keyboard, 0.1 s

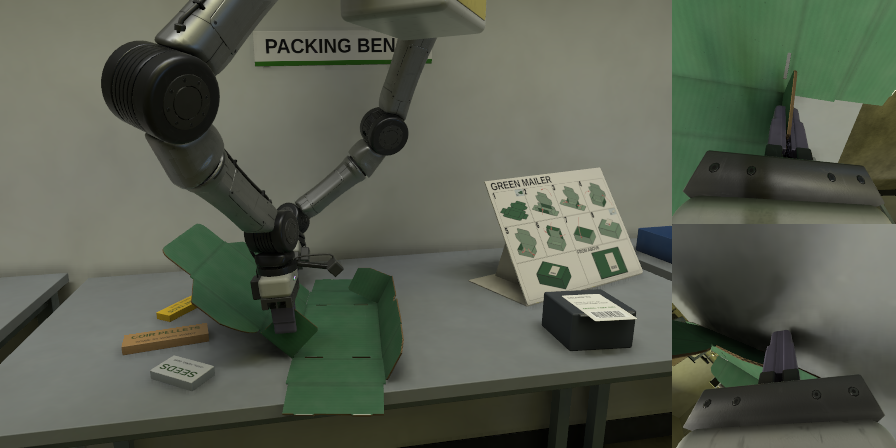R -128 425 1130, -3 83 -56, 5 56 83, 0. L -101 375 796, 9 100 0, -5 0 -100, 2. Base. Camera 1245, -1 24 97, 100 3 0

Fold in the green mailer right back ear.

R> d1 r8 s3 L> x2
